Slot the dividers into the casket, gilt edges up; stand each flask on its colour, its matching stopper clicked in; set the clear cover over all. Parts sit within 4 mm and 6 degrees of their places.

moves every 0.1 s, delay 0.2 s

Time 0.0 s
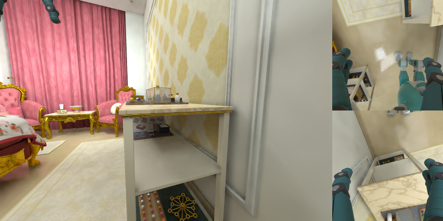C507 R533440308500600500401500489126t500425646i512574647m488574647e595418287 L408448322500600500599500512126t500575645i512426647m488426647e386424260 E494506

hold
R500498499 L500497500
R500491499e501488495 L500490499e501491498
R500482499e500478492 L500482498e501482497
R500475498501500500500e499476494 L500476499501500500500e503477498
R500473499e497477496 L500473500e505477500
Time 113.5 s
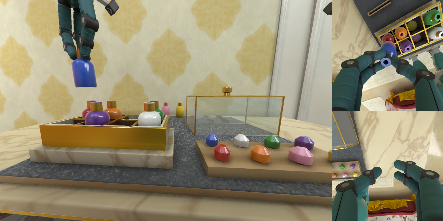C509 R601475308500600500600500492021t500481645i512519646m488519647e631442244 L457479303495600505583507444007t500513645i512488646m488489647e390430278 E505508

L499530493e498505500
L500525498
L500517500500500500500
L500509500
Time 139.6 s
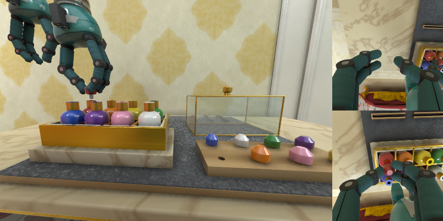C509 R455496309507600501600493493010t500486645i512515646m488513646e522440287 L414475324500600500600500492022t500520645i512481646m488481647e375440265 E505508

R500503500
R500501500
hold
hold
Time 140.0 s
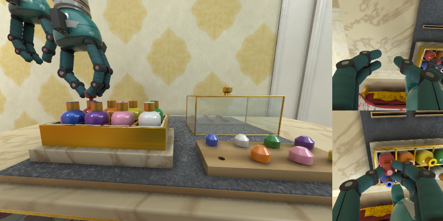C509 R455498309507600500600493493010t500486645i512515646m488513646e523440287 L414475324500600500600500492022t500520645i512481646m488481647e375440265 E505508

R500505500
R500510500t500530483i500472486m500475488
R500511500e498502501
R500512500
R500512500t500530482i500474488
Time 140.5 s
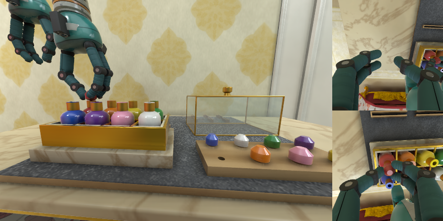C509 R455499309507600501600493493010t500487644i512515646m488513646e523441288 L414475324500600500600500492022t500520645i512481646m488481647e375440265 E505508

hold
R500506500
R500500500
R500497500
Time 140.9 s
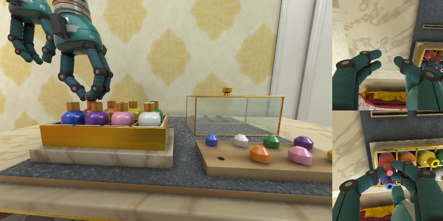C509 R455499309507600501600493493010t500487644i512515646m488512646e523441287 L414475324500600500600500492022t500520645i512481646m488481647e375440265 E505508

R500494500
hold
hold
hold
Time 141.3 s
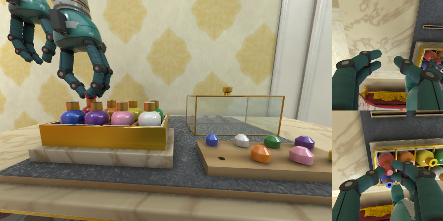C509 R455498308508600500600493493010t500487644i512515647m488513646e523440287 L414475324500600500600500492022t500520645i512481646m488481647e375440265 E505508

R501503500t500523487i500479491m500481491
R501505500t500508497i500493498m500493498
Rt500499500i500501500m500501500
Rt500498500i500502500m500502500
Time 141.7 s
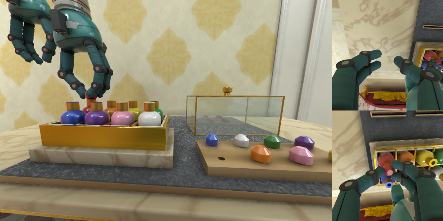C509 R455499308507600500600493493010t500486644i512515647m488513646e523440287 L414475324500600500600500492022t500520645i512481646m488481647e376440265 E505508

Rt500498500i500503500m500503500
Rt500497500i500504500m500504500
Rt500488500i500512499m500514500
R500499500t500487500i500510499
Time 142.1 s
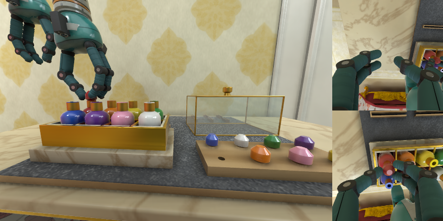C509 R455499309507600500600493493017t500483645i512518647m488516646e523440287 L414475324500600500600500492022t500520645i512481646m488481647e375440265 E505508

R500494500t500492500i500507500m500509500
R500488500i500502500m500503500
R501483500
R503480499
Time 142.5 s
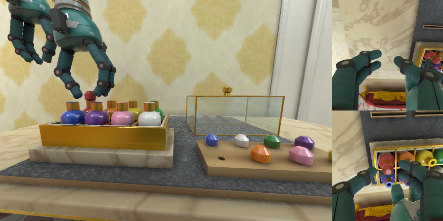C509 R455497309507600500600493493039t500471645i512528646m488528647e523440287 L414475324500600500600500492022t500520645i512481646m488481647e376440265 E505508

R511482498
R522488496
R534494493
R543499491
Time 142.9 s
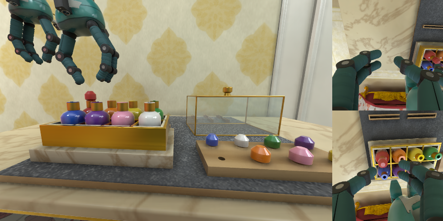C509 R459490308507600501600493493039t500471645i512528646m488528647e525436286 L414475324500600500600500492022t500520645i512481646m488481647e376440265 E505508

R548503490499500499500
R549507489e550493505
R548509489
R547511490499501500500
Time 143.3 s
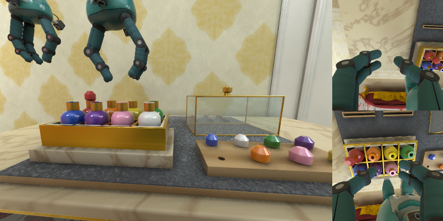C509 R477489304507600501600493494039t500471645i512528646m488528647e545432291 L414475324500600500600500492022t500520645i512481646m488481647e375440265 E505508

R548514490
R547516490
R545519490499500499500
R542522491e539507493
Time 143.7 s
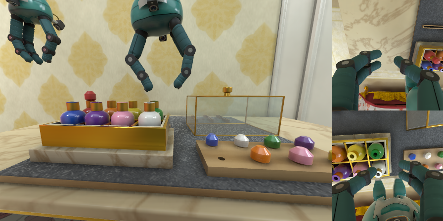C509 R499495300507600500600493493039t500471645i512528646m488528647e567431291 L414475324500600500600500492022t500520645i512481646m488481647e375440265 E505508

R535524492
R527525494
R516521496
R507514498
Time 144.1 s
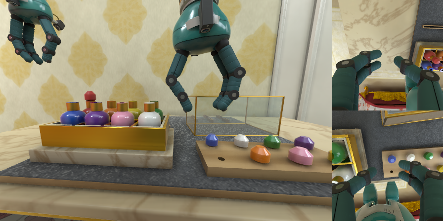C509 R516505297508600500599492493039t500471645i512528646m488528647e584435289 L414475324500600500600500492022t500520645i512481646m488481647e375440265 E505508

R501507500
R500503500
hold
hold
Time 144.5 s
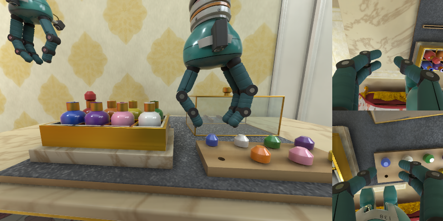C509 R519510296508600500599492493039t500471645i512528646m488528647e588438289 L414476324500600500600500492022t500520645i512481646m488481647e375440265 E505508

R498508501t500503500i500496500m500496500
R497516502t500504500i500495500m500495500
R498518502499500500500m500495500
R499515501t500504500i500495500m500495500
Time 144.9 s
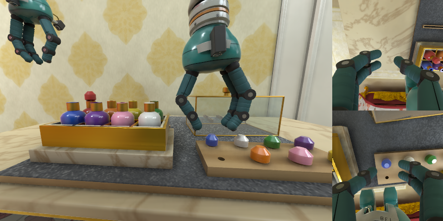C509 R518513296508600500599492493036t500473645i512526646m488526647e588439289 L414476324500600500600500492022t500520645i512481646m488481647e375440265 E505508

R500510500t500504500i500495500m500495500
R500506499m500495500
Rt500504500i500495500m500495500
Rt500504500i500495500m500495500
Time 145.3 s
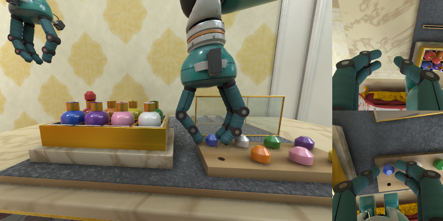C509 R518518296508600499599492493025t500478645i512520646m488520647e587443291 L414476324500600500600500492022t500520645i512481646m488481647e375440265 E505508

Rt500499500m500495500
Ri500495500m500495500
Ri500501500m500495500
R500499500t500505499i500498499m500497499
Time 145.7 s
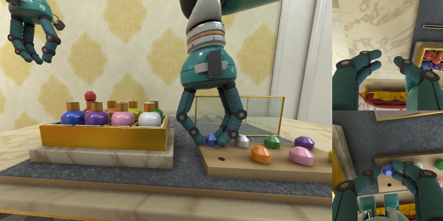C509 R518519296508600499599492493019t500479645i512516647m488515647e587443291 L414476324500600500600500492022t500520645i512481646m488481647e375440265 E505508

R499495500t500516495i500490496m500491496
R499488500t500526489i500481492m500482491e499489496
R497477501t500524488i500481491m500482491e497485495
R492468501t500520491i500481492m500483493
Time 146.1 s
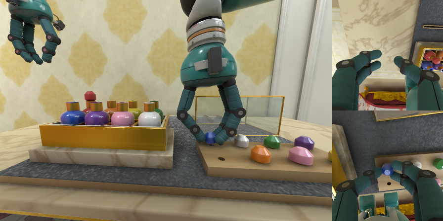C509 R518518296508600499599492493014t500482644i512514646m488512646e587443291 L414476324500600500600500492022t500520645i512481646m488481647e375440265 E505508

R481464501t500520490i500480491m500483492
R471463501t500521490
R462467501i500479491m500482492
R457473501t500522489m500482491
